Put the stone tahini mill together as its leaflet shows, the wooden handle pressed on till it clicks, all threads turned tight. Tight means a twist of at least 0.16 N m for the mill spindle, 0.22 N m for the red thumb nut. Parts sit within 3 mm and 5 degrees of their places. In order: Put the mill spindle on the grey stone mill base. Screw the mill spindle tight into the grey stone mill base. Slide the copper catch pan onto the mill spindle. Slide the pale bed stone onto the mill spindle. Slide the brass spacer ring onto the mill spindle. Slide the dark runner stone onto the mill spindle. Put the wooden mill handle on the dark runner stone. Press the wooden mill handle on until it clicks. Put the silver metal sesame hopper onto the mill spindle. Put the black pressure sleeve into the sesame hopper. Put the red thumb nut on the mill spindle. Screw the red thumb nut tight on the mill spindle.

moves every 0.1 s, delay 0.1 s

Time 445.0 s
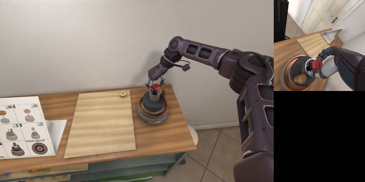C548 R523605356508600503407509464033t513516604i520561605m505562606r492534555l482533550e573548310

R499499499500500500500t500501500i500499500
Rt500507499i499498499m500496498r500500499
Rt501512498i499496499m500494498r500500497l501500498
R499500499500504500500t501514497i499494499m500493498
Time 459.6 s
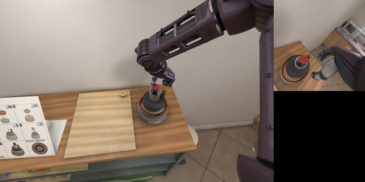C548 R525589342487599507589509545045t512510604i520568605m505568605r492534556l483533550e557502301

R502488481503483502500e529495486
R501491486502487502500e526501491
R500495494e513502496
hold
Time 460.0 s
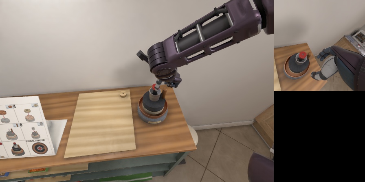C548 R526585336482598508577509563045t512510604i520568605m505568605r492534556l483533550e566501297

hold
hold
hold
hold
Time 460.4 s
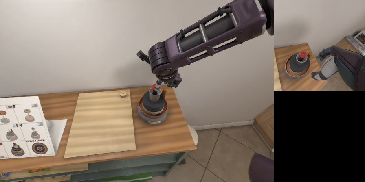C548 R526584336482598508577509563045t512510604i520568605m505568605r492534556l483533550e566501297

hold
R499500499
hold
hold
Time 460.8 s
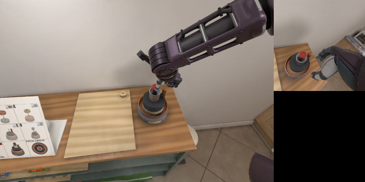C548 R526584336482598507577509563045t512510604i520568605m505568605r492534556l483533550e566501297

hold
hold
hold
hold
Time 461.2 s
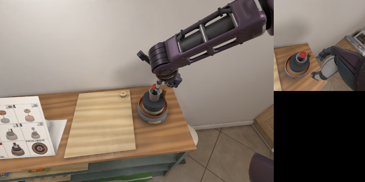C548 R526584336482598507577509563045t512510604i520568605m505568605r492534556l483533550e566501297

hold
hold
hold
hold
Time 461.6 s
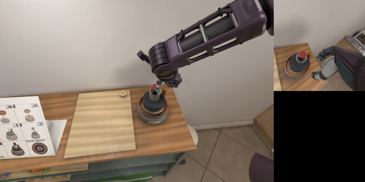C548 R526584336482598507577509563045t512510604i520568605m505568605r492534556l483533550e566501297

done
